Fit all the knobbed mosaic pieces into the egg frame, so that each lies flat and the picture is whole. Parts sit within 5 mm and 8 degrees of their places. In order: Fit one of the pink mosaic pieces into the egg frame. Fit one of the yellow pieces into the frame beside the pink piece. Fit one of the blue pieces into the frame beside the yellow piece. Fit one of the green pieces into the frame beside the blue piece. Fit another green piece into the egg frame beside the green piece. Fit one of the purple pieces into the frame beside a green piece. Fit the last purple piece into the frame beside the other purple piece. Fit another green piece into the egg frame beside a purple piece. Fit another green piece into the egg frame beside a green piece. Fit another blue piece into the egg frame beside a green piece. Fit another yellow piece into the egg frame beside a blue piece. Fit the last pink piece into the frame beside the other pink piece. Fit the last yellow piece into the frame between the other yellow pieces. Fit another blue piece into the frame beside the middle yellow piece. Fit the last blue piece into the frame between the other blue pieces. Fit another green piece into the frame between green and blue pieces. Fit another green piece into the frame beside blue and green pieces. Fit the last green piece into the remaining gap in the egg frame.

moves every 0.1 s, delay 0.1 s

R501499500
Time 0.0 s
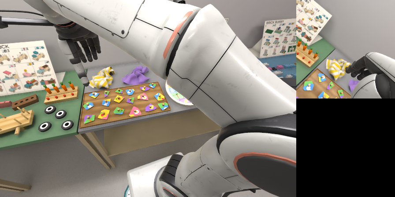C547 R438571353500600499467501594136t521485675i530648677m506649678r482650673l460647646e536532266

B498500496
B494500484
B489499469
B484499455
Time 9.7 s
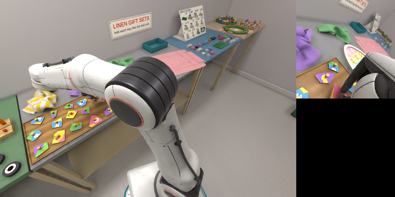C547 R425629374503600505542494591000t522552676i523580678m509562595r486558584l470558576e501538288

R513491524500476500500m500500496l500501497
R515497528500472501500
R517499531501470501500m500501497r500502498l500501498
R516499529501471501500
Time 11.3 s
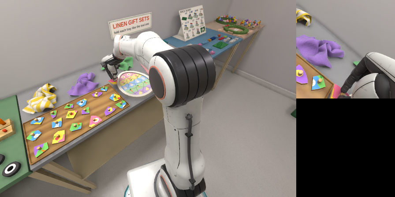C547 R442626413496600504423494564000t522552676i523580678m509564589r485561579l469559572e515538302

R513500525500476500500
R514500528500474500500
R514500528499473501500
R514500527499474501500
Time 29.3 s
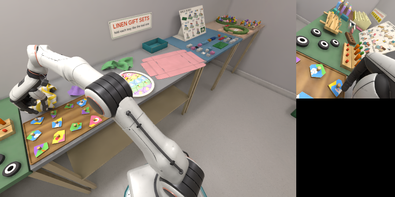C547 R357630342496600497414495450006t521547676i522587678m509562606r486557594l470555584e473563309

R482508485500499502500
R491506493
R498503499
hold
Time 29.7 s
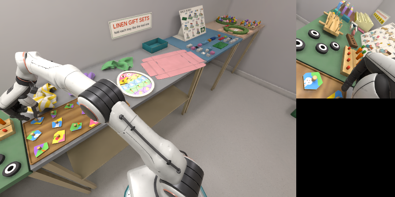C547 R351633338495600497414494449006t521547676i522587678m509562606r486557594l470555584e469566308

hold
R501498500
R501499500
R502501500
R503504501
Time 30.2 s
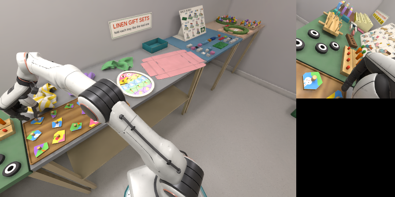C547 R351633338495600497414494449006t521547676i522587678m509562606r486557594l470555584e469566308

R503507501
R502509500t500502500i500497500
R501507499t500504500i500495500
R501504499
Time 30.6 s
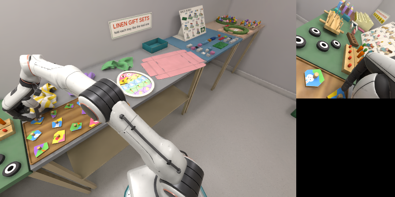C547 R352637338495600497414494449005t521548676i522585678m509562606r486557594l470555584e469566308

Rt500503500i500495500
R501500500t500503500i500495500
Rt501500500i500498499
Rt501504499i501495498m500500498r500500498l501501499
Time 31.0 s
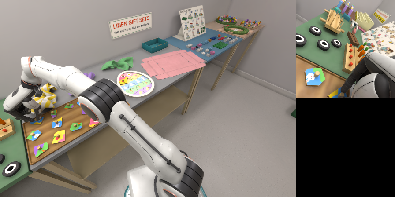C547 R351638338495600497414494449000t521551677i522581679m509562606r486557594l470555584e469566308

R502500499t501508498i502492497m500499495r500500496l501501496
R502498499t500509497i501492497r500500496
R501493499t500510497i501491497m500500495r500500496l501501496
R501487499m500500495r500500496l501501496
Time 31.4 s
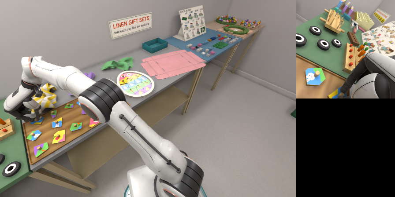C547 R352638338495600497414494449000t521551676i523580678m509561601r486557590l470556581e469566308

R503479500500501500500t501509497r500500496
R506475503500503500500m500500496r500501496l500501497
R514476508500509500500m500500496r500501496l500501497
R522483512500515500500
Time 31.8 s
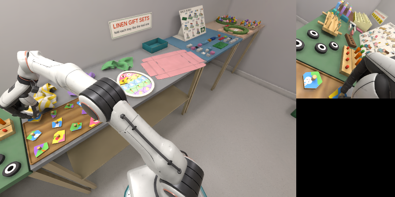C547 R353629339495600497412494453000t521552676i523580678m509562596r486558585l470558577e473562307

R531490518500521501500t502509498m500500496r499501496l500501497
R536496522500525500500m500500496l500501497
R539499523501527500500
R539499524501528500500m500501497r500502498
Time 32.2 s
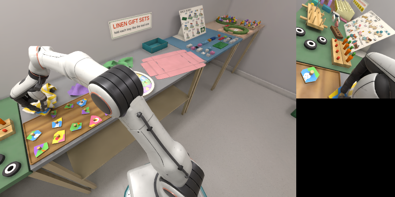C547 R366626348494600498401494485000t521551676i523580678m509562591r486559581l469559573e489547300

R539498523501528500500
R538498523501527499500
R538499523501527499500
R536499522501526499500
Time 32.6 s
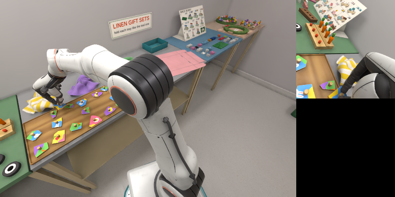C547 R383626359493600500404493527000t521551676i523580678m509563589r486560579l469559572e502539293

R533499520501524499500
R533498521501524499500
R531498520501522499500
R531499520501523498500
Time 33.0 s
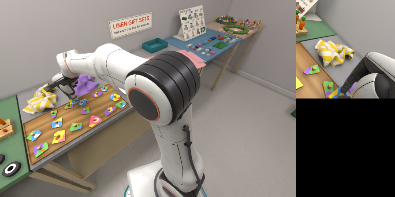C547 R397626369493600502420493560000t521551676i523580678m509563589r486560579l469559572e509536288

R532499520501523498500
R534499522501524498500
R536498524501526499500
R536499524501527498500
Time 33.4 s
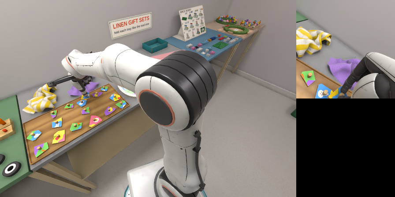C547 R411626378495600504447494584000t521551676i523580678m509563589r486560579l469559572e513535286

R537499524501528498500
R539498526501529498500
R540498526501529498500
R539499526501529498500
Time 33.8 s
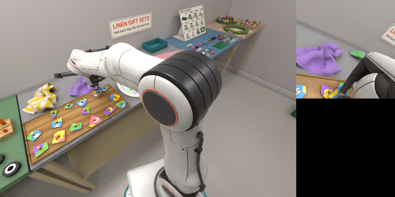C547 R428626389498600505486495599000t521551676i523580678m509563589r486560579l469559572e512535287

R539500526500529498500
R539499527500529498500
R539499526500529498500
R538500525501528498500
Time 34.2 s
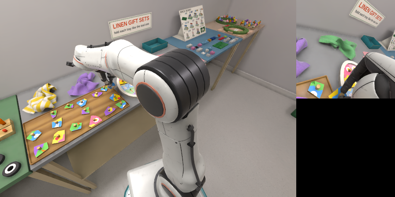C547 R444626401500600505529495595000t521551676i523580678m509563589r486560579l469559572e509537293

R534503522501525498500
R528507518500520499500
R517512511500513499500
R508514506500506498500
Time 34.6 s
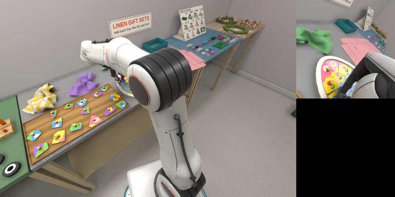C547 R457629409502600505559495581000t521551676i523580678m509563589r486560579l469559572e505540300

R503512502
R502509500501501499500
R501504499
R501501499500500500500
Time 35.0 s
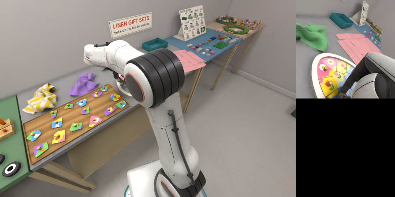C547 R459634410504600505562494578000t521551676i523580678m509563589r486560579l469559572e504541302

hold
hold
R501499499500502500500
R501499499500503500500
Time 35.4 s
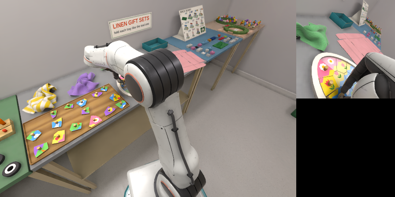C547 R459634410504600505562494578000t521551676i523580678m509563589r486560579l469559572e503541302

R501500499500503500500
R501500499500503500500
R501502499
R501503499
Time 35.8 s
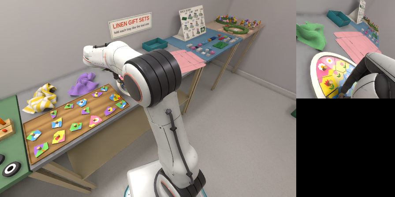C547 R459635410504600504566494575000t521551676i523580678m509563589r486560579l469559572e502542303

R500504500t502510497i501492498m500501499r499501500
R499503500
R500502500
R500501499
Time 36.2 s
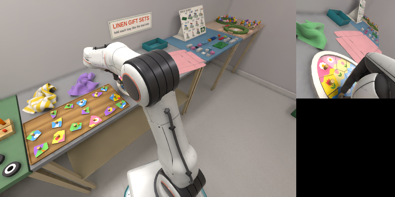C547 R458637410504600504566494575000t522552676i523580678m509564589r485561580l469559572e502543304

hold
hold
hold
R501500500500499501500t501505499i501495499
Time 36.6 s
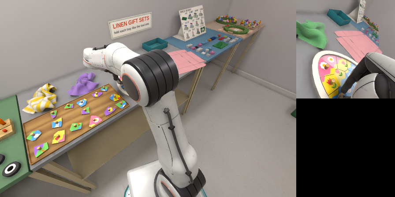C547 R458637410504600504566494575000t522552676i523580678m509564589r485561580l469559572e501543304

R501500500500498501500t500501500i500499500
Rt500499500i500501500
Rt500499500i499502500
Rt500498500i499502500
Rt500497500i499503500
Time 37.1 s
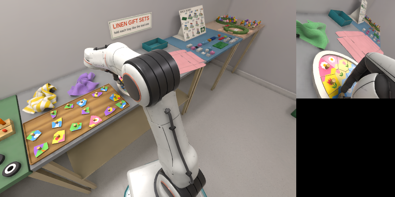C547 R458637411504600504565494576002t521550677i522582679m509564589r485561580l469559572e502542304

Rt501496500i500504500
Rt500498500m500498504r500499502l501498503
R501495499m500499506r501495505l500498505
R501490499m500498511r501497509l501496506
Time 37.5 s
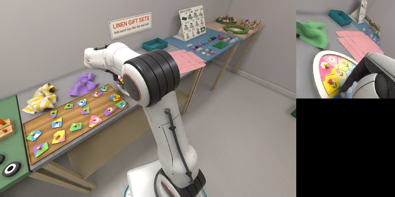C547 R458637410504600504565494576007t521547677i522586679m509563592r486559582l469557575e502542303

R501485499500499500500i500500499m500499509r501499505l500498507
R499483499500497500500m500500505r500500504l501500505
R495485498500492500500m500500503r499500503l500501504
R490489497500486500500t500499500m500500503l501500503
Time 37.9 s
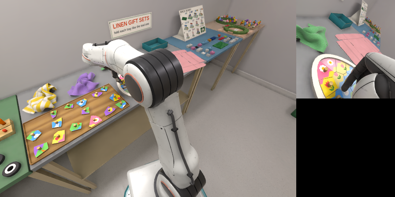C547 R457631410503600504560494580006t521547677i523586678m509562600r486557589l469556582e504541301

R485493495500479500500i499500500r500500503
R481497495500473500500m499500503r500500503l501500502
R478498494501470500500m499500503r500500503
R477499494501468501500
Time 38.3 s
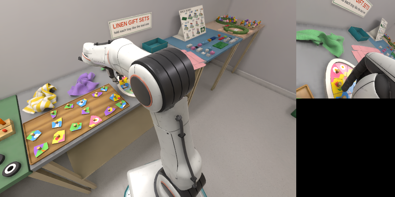C547 R448629408503600505526494596007t521546677i522587678m509561604r486557593l470556585e508538296

R477499493500468501500
R478498494500469501500
R479498495500470502500
R481499495500472502500
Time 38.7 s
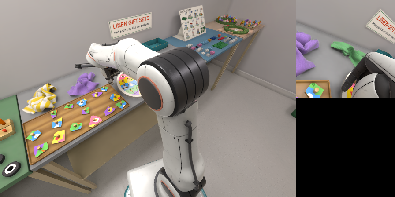C547 R438629406500600505479495598007t521546677i522587678m509562605r486557593l470556585e512536293

R482499495500474502500i501500500
R483499496500477502500
R485499497500479502500
R486501497500480501500
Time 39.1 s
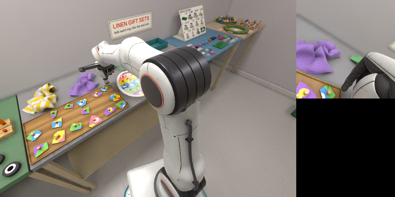C547 R430629404498600505446495584007t521546677i523586678m508562606r486557594l470556585e512537295

R488505498500483501500
R490509498500486502500
R495509498500491502500i499500500
R498507498499496501500
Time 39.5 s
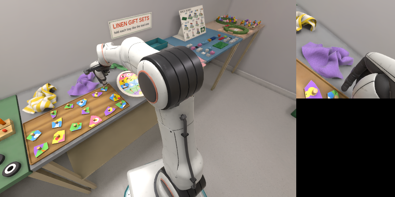C547 R425632403496600505429494571007t521546677i523586678m508562606r486557594l470556585e511538299

R500504499499499501500
hold
hold
hold
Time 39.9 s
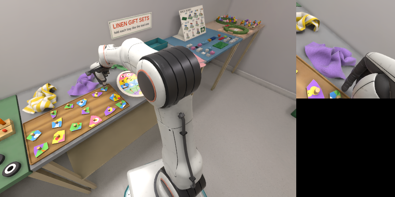C547 R425633403496600504429494570007t521546677i522586678m508562606r486557594l470556585e510539299

hold
R501501498
R501504498
R501507499
R501509499t500503500i501498500
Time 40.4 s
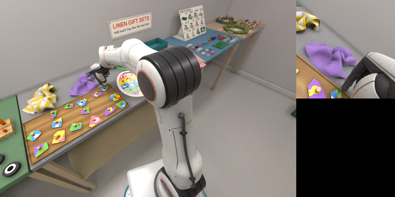C547 R425636403496600504429494570007t521546677i522586678m508562606r486557594l470556585e510539300

R501508499t500505500i501496500m499500500
R501505499
Rt500504500i500496500
R501500499t500504500i500496500
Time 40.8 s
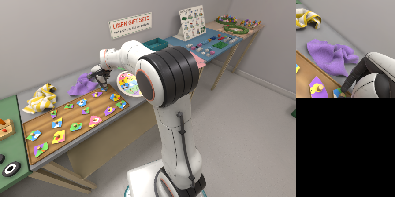C547 R425638403496600504429494570000t521551677i523583678m508562606r486557594l470556585e510539300

Rt500504500i500496500
Rt500502499i499498499m501500499l500500499
Rt501506498i501494498m501500496r500501497l500500497
R502499500t501508497i501492497m501500495r500500496l501500496
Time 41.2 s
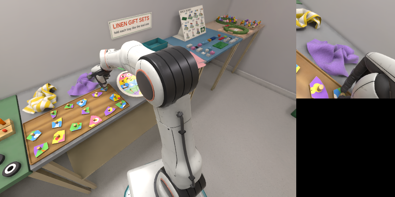C547 R425638403496600504429494570000t521552677i523581678m508562604r486557593l470556584e509539300

R502493500m501500495r500500496l501501496
R501486499t501509497i501491497m500500495r500500496l501501496
R501479499m500500496r500500496l501501497
R503475499500502500500m500500496r500501496l500501497
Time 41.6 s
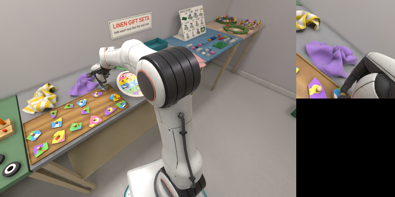C547 R425634403495600504429494570000t521552676i523581678m509562598r486557587l470557579e511538299

R505477500500507500500m500500496r500501496l500501497
R507483499500511500500t500509497m500500496r500501496l500501497
R509490498500515500500m500500496r499501496l500501497
R511496498500518500500m500500496r499501497l500501497
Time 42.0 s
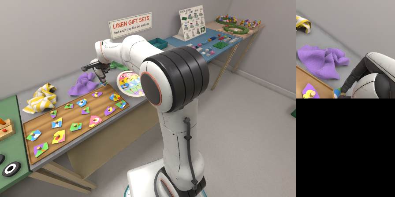C547 R428626403496600504441494580000t521553676i523581678m509562593r486558583l470558575e512537295

R511499498500520499500
R512500499500521499500t501509498m500501497r500502498l500501498
R513500498500523499500
R515499498501525499500
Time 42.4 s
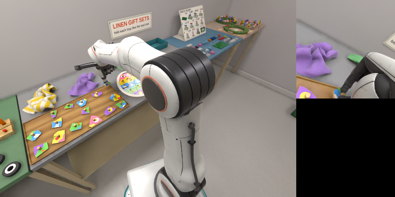C547 R433627402497600505469495595000t521552676i523581678m509563590r486560580l469560572e513536292

R515498499501527499500
R516499499500529499500
R517500498500530499500
R517500498500530499500
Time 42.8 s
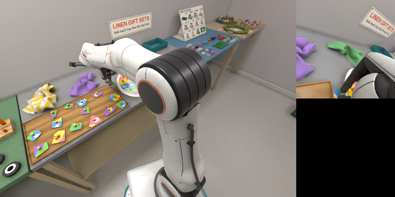C547 R440626402499600506512494599000t521553676i523581678m509563589r486560580l469560572e510536292

R517500499500531499500
R517500499499531498500
R517501498499530498500
R518501498499530499500
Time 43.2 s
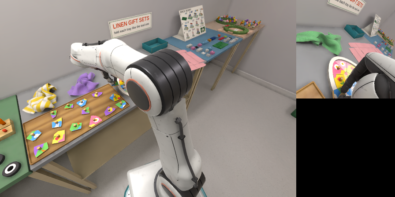C547 R447626402502600506555494583000t521553676i523581678m509563589r486560580l469560572e504539297

R518500498499531499500
R518500499499530499500
R517501499498530499500
R518501498498531499500
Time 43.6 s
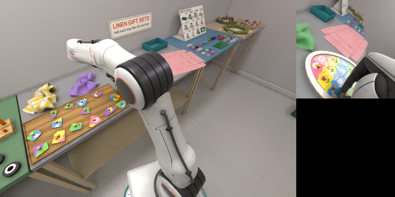C547 R455626402504600504586494550000t521553676i523581678m509563589r486560580l469560572e497545305

R518502498498531500500
R517502498499529500500
R515505498499525499500
R512509498498521499500
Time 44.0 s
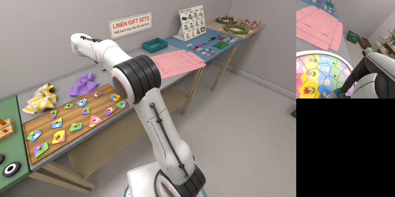C547 R462627401506600502599494509000t521553676i523581678m509563589r486560580l469560572e493551314

R508514499498513500500
R505515499499506500500
R503513499
R501510499
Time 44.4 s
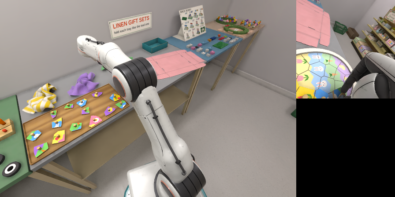C547 R464633401506600500600494496000t521553676i523581678m509563589r486560580l469560572e491555318

R501505499
hold
hold
hold
R501499500
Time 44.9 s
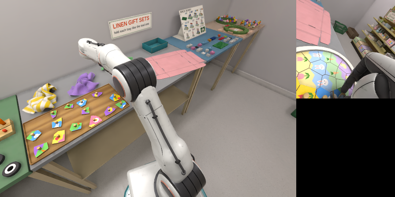C547 R464634401506600500600494496000t521553676i523581678m509563589r486560580l469560572e491555318

R501499501
R501500501
R501501501
R501502500
R501503500
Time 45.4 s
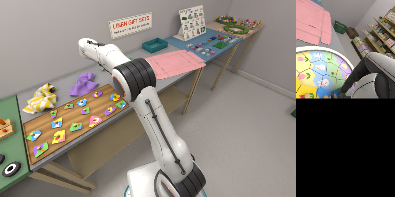C547 R464635402506600500600494496000t521553676i523581678m509563589r486560580l469560572e491555318

R500503500
R499503500
R499502499
R499502499
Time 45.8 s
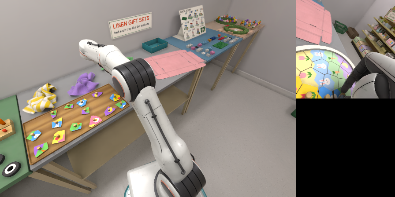C547 R463636402506600500600494496000t521553676i523581678m509563589r486560580l469560572e491556319

hold
hold
hold
R501500499500499500500t501505499i501495499
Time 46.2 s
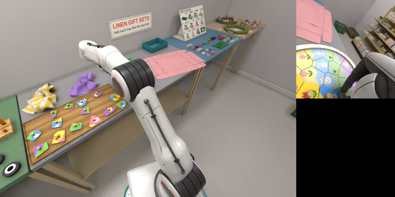C547 R463637402506600500600494496000t521553676i523581678m509563589r486560580l469560572e490556319

R501500500500498500500t500501500i500499500
Rt500499500i500501500
R501500499t500498500i500501500
Rt500498500i500502500
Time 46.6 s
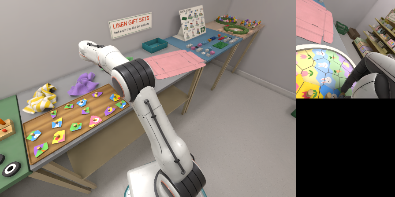C547 R463637402506600500600494498000t521551677i523582678m509563589r486560580l469560572e490556319

Rt500497500i499503500
Rt500497500i499504499
R501498500
R501495500t501498500i500501500m500499507r500500504l501497504
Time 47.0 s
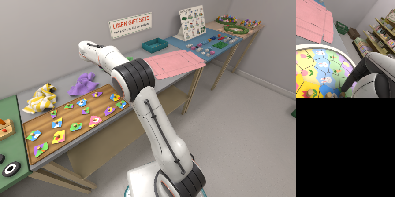C547 R463637402506600500600494498004t521549677i522585678m509563589r486560580l469560572e490556319

R501491499m500499506r500498505l500498504
R500485498m500499511r500500508l501497508
R497482497500498501500t500499500r500499506l500499504
R488485493500495500500m499501506r500500505l502497505
